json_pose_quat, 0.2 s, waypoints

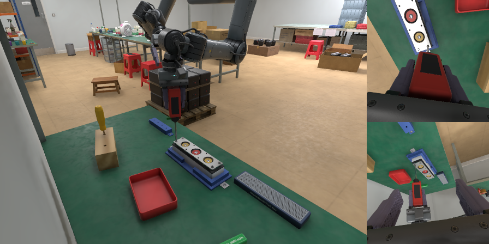R 302 53 312, 11 64 -76, -98 17 0, 94. L 417 280 218, -1 0 -100, 90 -43 0, 46. Base. Camera 770 882 515, -48 -74 -47, -83 55 -2
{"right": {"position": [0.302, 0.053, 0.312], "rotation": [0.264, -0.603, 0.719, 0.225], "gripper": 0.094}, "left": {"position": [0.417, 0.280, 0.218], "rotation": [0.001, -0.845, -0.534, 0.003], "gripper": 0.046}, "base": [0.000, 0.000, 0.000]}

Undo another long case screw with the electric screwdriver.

{"right": {"position": [0.303, 0.053, 0.312]}, "left": {"position": [0.416, 0.280, 0.209], "gripper": 0.036}}
